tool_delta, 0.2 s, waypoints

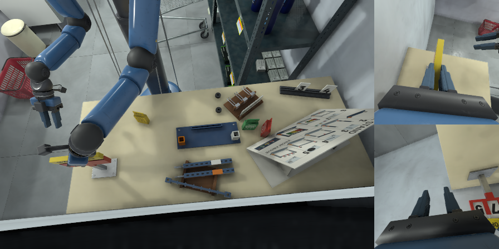R -623 712 311, -10 74 -66, 100 7 -7, 36. L -427 616 144, -64 77 -6, -10 -1 100, 16. Base. Camera 848, -5 92 38, 100 6 0

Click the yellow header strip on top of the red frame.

R500500501 L495500508499498499484 B500500500
